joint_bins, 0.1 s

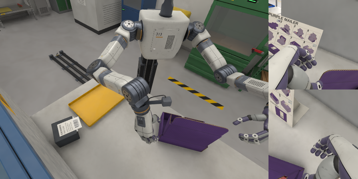R joints 71 34 -47 77 70 -90 71, 662 -167 1147, -19 63 -75, 82 -32 -48, 52, tips 15 14 124, 21 80 125, 4 80 125, -13 81 122, -28 83 110. L joints 63 22 -17 59 78 -78 15, 718 154 1190, -18 -78 -61, -97 24 -2, 39, tips 15 -20 124, 21 -74 125, 4 -74 125, -13 -75 122, -27 -77 109. Torso joints 783. Base. Camera 889 -336 1663, -65 15 -74, 14 99 8

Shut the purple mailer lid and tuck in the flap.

140 113 124 101 129 119 118 138 128 128 128 128 128 128 128 128 128 128 128 128 128 128 128 130 126 126 130 127 127 126 105 128 128 128 128 128 128 128 128 128 128 128 128 128 128 128 128 128 128 128
